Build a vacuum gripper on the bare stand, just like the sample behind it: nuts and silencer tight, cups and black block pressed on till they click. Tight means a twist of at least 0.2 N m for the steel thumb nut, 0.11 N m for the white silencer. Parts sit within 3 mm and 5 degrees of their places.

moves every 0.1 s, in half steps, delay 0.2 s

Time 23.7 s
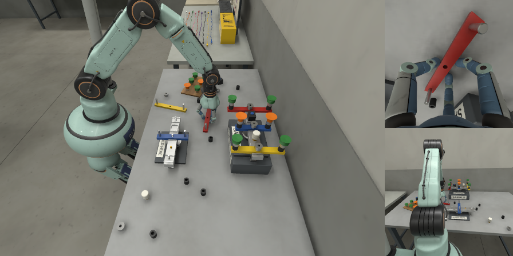C546 R515678436500600500598500482033t500472647i519511647m480511646e460548431

Ri496497500m504498500
Ri501500500m504497500
Rm504497500
Rm504497500
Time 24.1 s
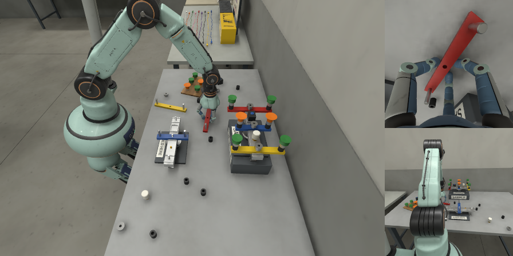C546 R515678436500600500598500482029t500472647i517510647m483510647e460548431

Rm505497500
Rm505497500
Rt500502499i499500499m501499499
R499504502500500500500t500505498i494497498m504497497
Rt500509497i491495496m508494495
Rt500510497i490494495m510492494
Ri493495496
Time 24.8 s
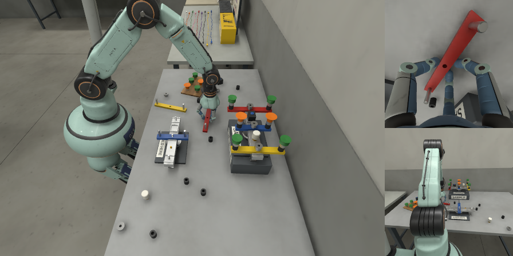C546 R515678436500600500598500482025t500472646i516510646m487509646e460548431

R500504500i497495498m506492496
Rm504492497
R500506500i499495499
hold
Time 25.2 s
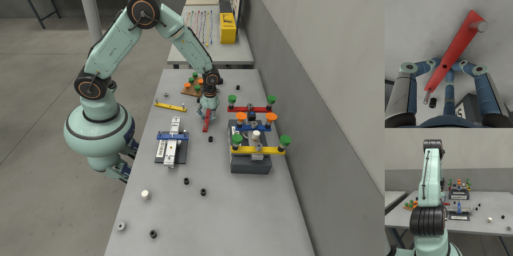C546 R515678436500600500598500482019t500473646i511508644m491508645e460548431

Rm503491497
R500508500
hold
Ri500494499m502490497
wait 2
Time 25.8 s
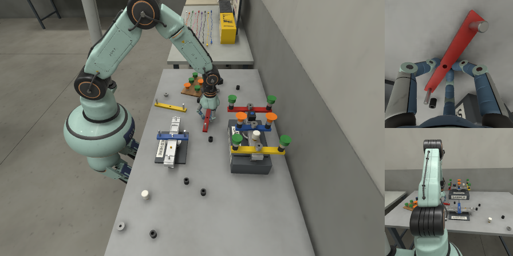C546 R515678436500600500598500482019t500473646i512508644m491508645e460548431

R494472498500492500500
R484436494499480502500
R460414485499454502500
R438410477500428503500
R429426473499416504500i501495499m501491497
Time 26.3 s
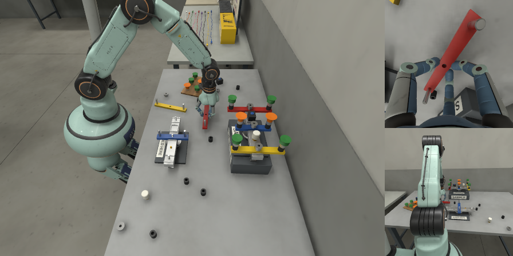C546 R512669435499600500600501494019t500471647i512507644m491507645e456544430

R426446473498412506500
R426460473496410505500
R425466472496410505500i495497497m507495496
R425476472497412503500
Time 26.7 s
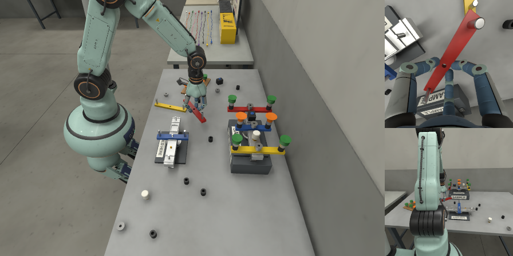C546 R495654428498600497579504562019t500471647i512506644m491506645e434530428

R429484473499416502500
R441494477499428502500
R452504483499442502500i498496498m503492496
R468512489499460502500
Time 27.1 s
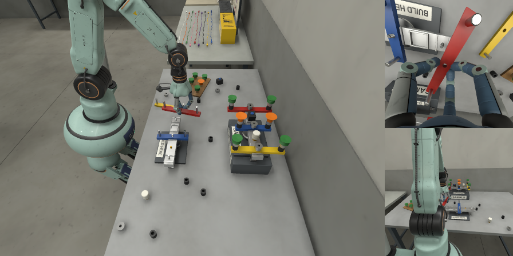C546 R480650422500600495528505596017t500472647i510507643m494508644e420524427

R481516492499476502500
hold
R497502500i499496499m502492497
hold
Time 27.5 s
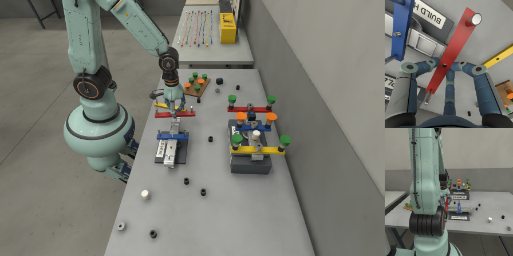C546 R475653421500600495507505600017t500472647i510507643m494507644e419524426

hold
hold
hold
Rm501491497
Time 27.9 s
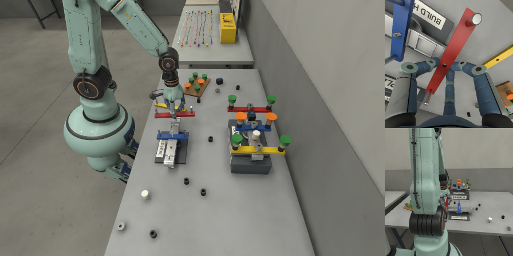C546 R474653421500600495508505600017t500472647i510507643m493507644e419523426

hold
hold
R500500500500502500500
R500502500500506500500
R500504500500506500500i500496499
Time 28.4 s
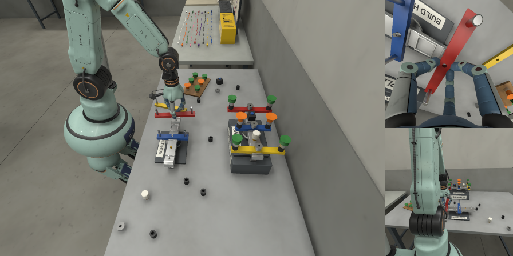C546 R474653421500600495508505600017t500472647i510507643m493507644e419524426

R500506500
R500508500
R500510500
R500510500
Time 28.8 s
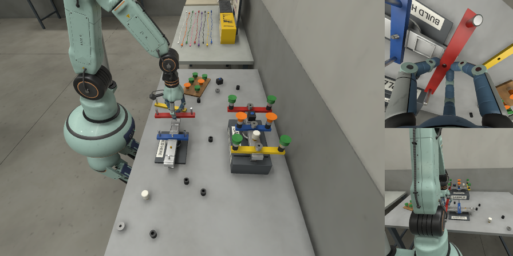C546 R474654421499600495511505599017t500472647i510507643m493507644e420524426

R500508500i501496500m501491498
R500508500
R500508500
R500508500
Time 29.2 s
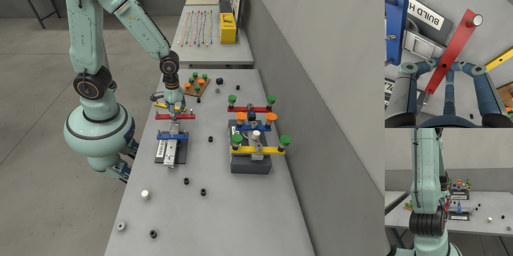C546 R475657421499600495511505599018t500472647i510507643m492507644e422525426

R500508500
R500508500
R500510500
hold
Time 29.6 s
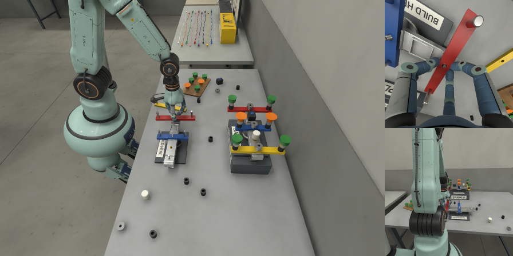C546 R475659421499600495511505599018t500472647i510507644m492507645e424525426

R500502500
hold
hold
Rt500508497i501497500m502495498
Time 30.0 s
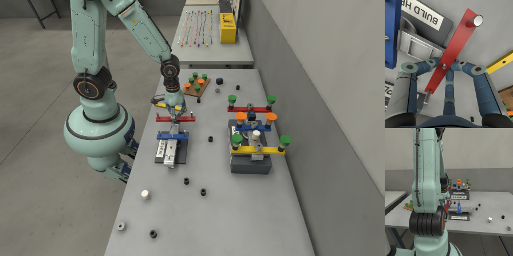C546 R475660421500600495511505599018t500471647i510507644m492507645e425526426

R498500499503500500500t500503499i500499500m500498499
Rt500499500i501501500m499501500
R500494500503500500500t500497500i503502500m497501500
R500476500503500500500t500495500i505502500m495502500
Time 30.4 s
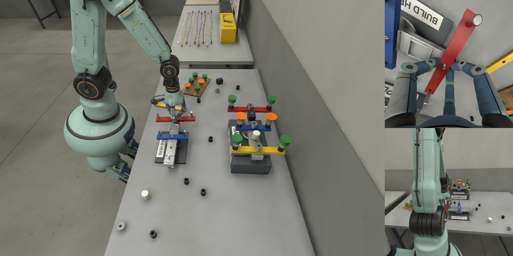C546 R475660421500600496511504599019t500470647i510507644m492508644e425526426

R498456506503502500500t500493499i513506501m483508501
R491446536503506500500t500498500i513506502m484507502
R484450570504512501500t500504500i510505502
R478484596504516501500
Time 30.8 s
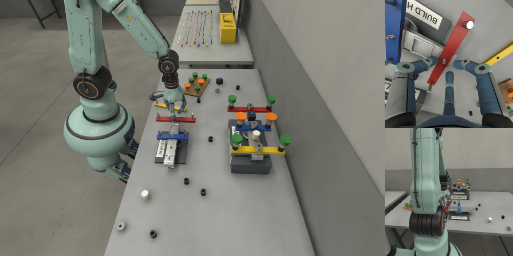C546 R474652424500600498513502599040t500464647i521512645m479513646e417523427

R475522609503518500500i503501501
R478544609502516501500
R478552599502516501500
R481552583503514500500m499500500
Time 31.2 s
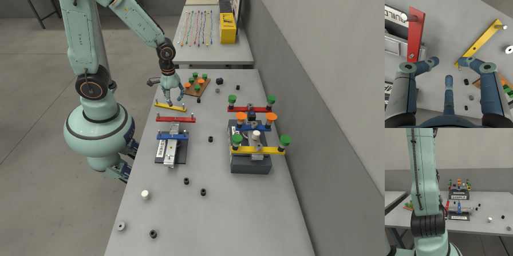C546 R470652443500600499524501597044t500469647i526515646m475515646e414522428

R485548565503510500500i500501500
R490538541503506500500
R494528526503504500500
R497514510
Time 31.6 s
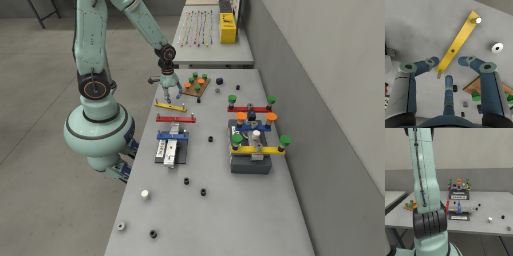C546 R466663460500600499532501595044t500470647i526515646m474515646e425526435

hold
hold
hold
hold
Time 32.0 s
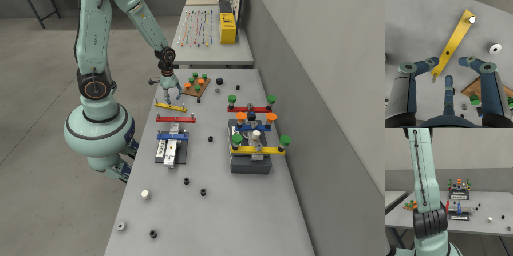C546 R465665462500600500534500594045t500470647i526515646m474515646e428527437

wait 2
R496518502
R490538502
R489548501
R492548501
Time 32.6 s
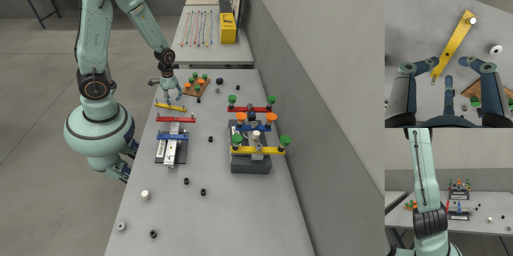C546 R464670462500600500534500594045t500470647i526515646m474515646e432529439

R494538501
R497526500
R500512500
hold
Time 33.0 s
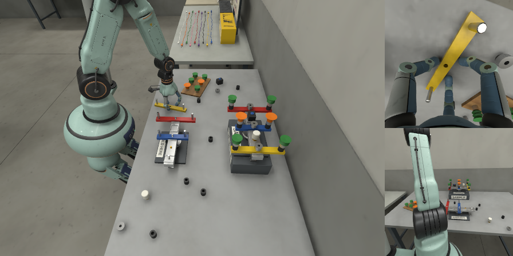C546 R463678462500600500534500594044t500470647i526516646m474515646e439533443

R500504500500498500500t500505500i497497500m504498500
hold
Rt500505500
Rt500505500i497498500m504498500
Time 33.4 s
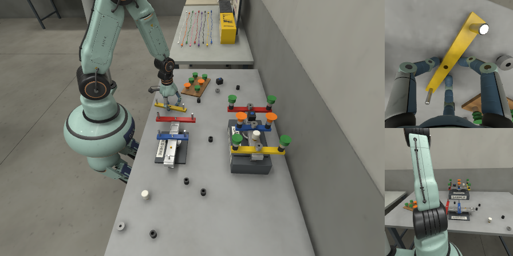C546 R463678462500600499533501594039t500472647i524514646m476514646e439533443

Rt500505500i497498500m504498500
Rt500505500i497498500m504498500
Rt500500499i501501500m504497500
Rt500500499m504497500
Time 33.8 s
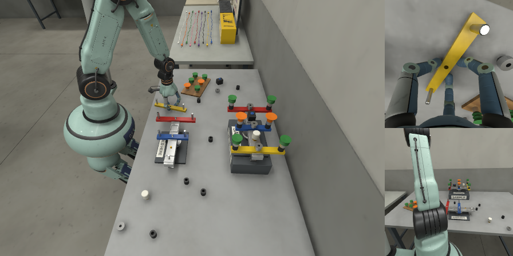C546 R463678462500600499533501595034t500475647i522513646m479513647e439533443

Rm504497500
Rm504497500
Rt500501500m504497500
Rm505497500
Rm501499499
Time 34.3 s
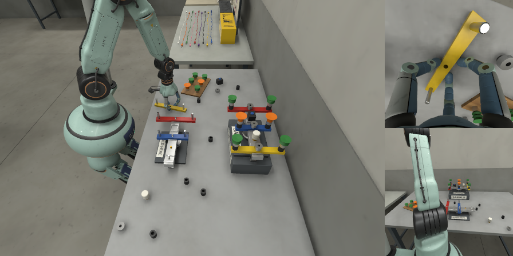C546 R463678462501600500533500595033t500473647i523514646m482511647e439533443

Rt500505498i496497498m505497497
Rt500508497i491495497m509494495
Rt500509497i490494496m511493495
hold
R500504500i497496498m506492496
R500506500i499496499m503492497
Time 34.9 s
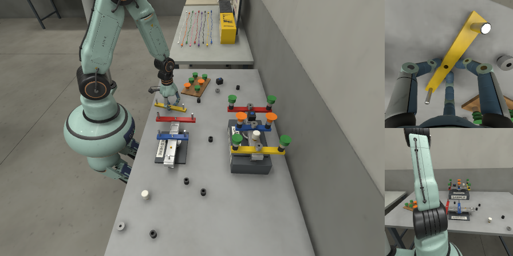C546 R463678462500600499533501595024t500475646i516511644m488510645e439534443

R502508501
hold
R500508503i499495499m502491497
hold
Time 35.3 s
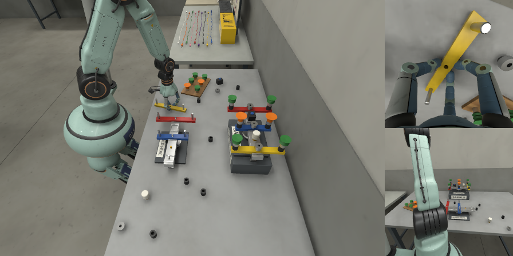C546 R463678462500600499533501595023t500475646i516511644m489510645e439534443

hold
R500474497502500501500
R502438488500500500500i500496500m501491498
R502412463499498502500t500511496i501496500
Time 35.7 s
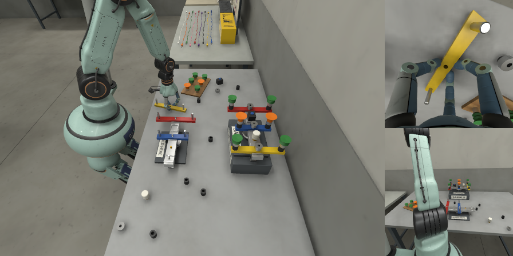C546 R463678462499600499532501595023t500474646i516510644m488509645e437533442

R502402434499496502500
R506410411497494500500
R509422395496492502500
R509436386495490503500
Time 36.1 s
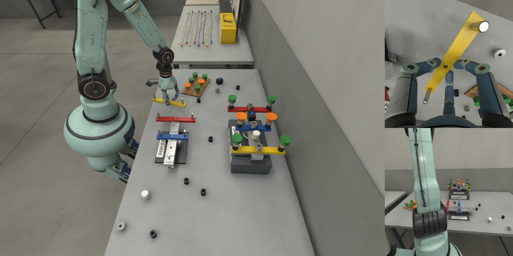C546 R464659452499600498531502595024t500474647i516510644m488509645e417523430

R510446378494490501500
R511454374494490501500
R511462371496490502500i502495499m501492498
R510470368497490500500
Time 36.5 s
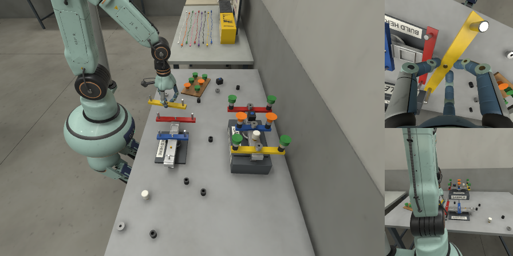C546 R466645426499600497524503597024t500474647i516510644m488509645e405520427

R512478367497490500500
R512488367494490501500
R510496366494490501500
R511510371497490500500
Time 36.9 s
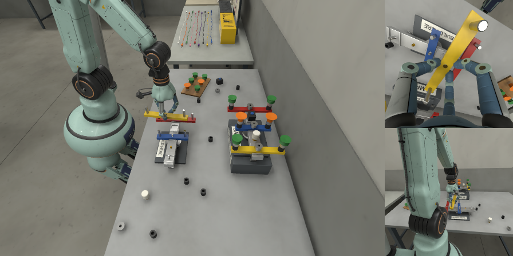C546 R468640398499600497516503599024t500474647i517509644m488509645e409521426

R510526381497490500500
R507544410497492500500
R504554441
R501546470496498499500t500510496i495498498m506495496
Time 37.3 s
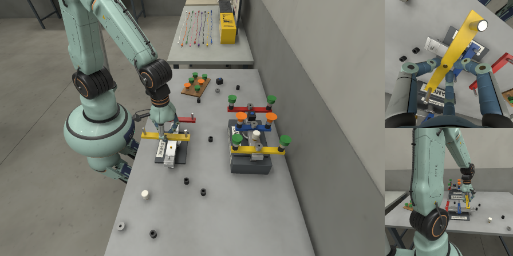C546 R470644371499600497509503600024t500474647i517509644m488509645e421525416

R502534488
R501518498497500500500
hold
Rt500509497i499497499m504493497
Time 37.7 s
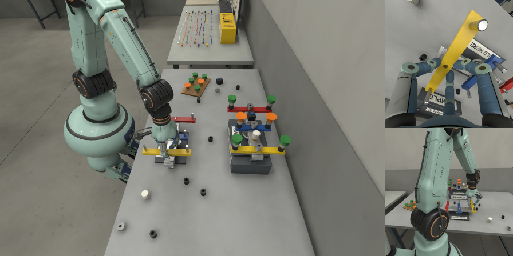C546 R470653366499600495507505600022t500474646i515510644m490510644e427528411

hold
hold
hold
hold
R500500500i499496499m503492497
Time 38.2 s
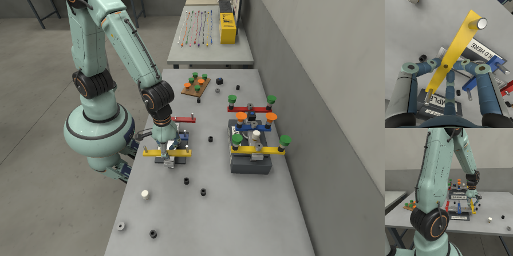C546 R470653366499600495507505600022t500474646i514510643m490510644e427528411

R503504497
R504508498500502500500
R503508500
R500508500
R500508500
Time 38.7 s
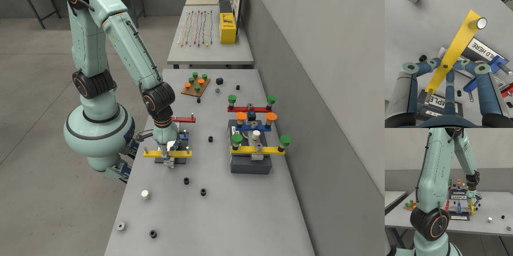C546 R471655366499600495508505600022t500474646i515510643m490510644e428528410

R500508500
R500510500
R500510500
R500508500
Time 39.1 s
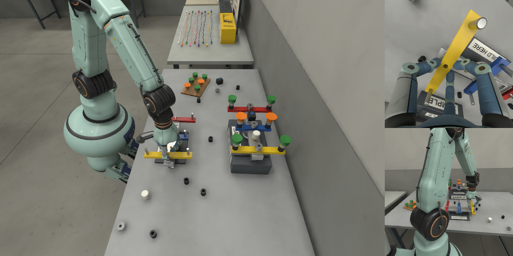C546 R471657365499600495508505600022t500474646i515510643m490510644e429529409

R500508500t500510496i500496499m502492497
R500508500
R500508500
R500508500
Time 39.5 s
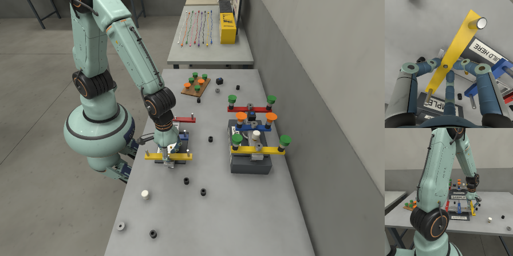C546 R471659365499600495508505600022t500474646i515509643m490509644e430530408

R499506502
hold
hold
R498502499
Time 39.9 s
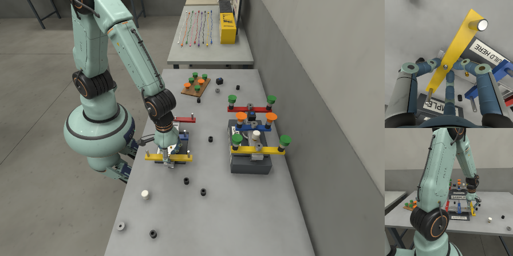C546 R471660366499600495508505600022t500474646i515509643m490509644e431531407

hold
Rt500505499i500498500m501496500
R500500500503500500500t500499500i500500501m500500501
Rt500498500i502501500m498501500
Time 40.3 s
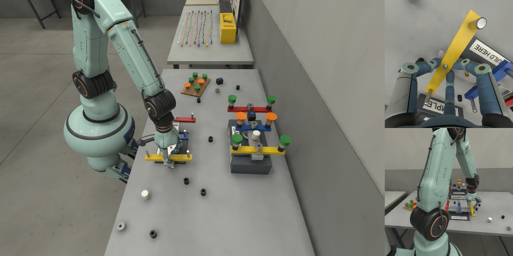C546 R471660366499600495508505600022t500474647i515509643m490509644e431531407

R500500500503500500500t500496499i504502500m496502500
R500488500503500500500t500495500i508504501m488506501
R498466499503500500500t500496500i508504502m486505502
R490452481504500498500t500502500i502500502m494500502
